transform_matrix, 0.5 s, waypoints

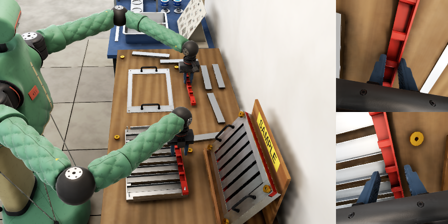R 815 -240 52, 0 0 -100, 99 12 0, 46. L 881 325 32, 0 0 -100, -99 -11 0, 23. Base. Camera 747 -1233 1154, 1 75 -66, 100 0 2
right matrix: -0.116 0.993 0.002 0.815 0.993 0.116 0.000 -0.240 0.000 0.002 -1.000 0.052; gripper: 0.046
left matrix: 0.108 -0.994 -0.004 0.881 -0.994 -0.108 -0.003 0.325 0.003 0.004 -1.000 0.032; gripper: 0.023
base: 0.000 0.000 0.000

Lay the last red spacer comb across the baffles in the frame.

right matrix: -0.588 0.809 0.002 0.835 0.809 0.588 0.002 -0.306 0.000 0.003 -1.000 0.105; gripper: 0.048
left matrix: 0.107 -0.994 -0.003 0.829 -0.994 -0.107 -0.003 0.228 0.002 0.003 -1.000 0.073; gripper: 0.015
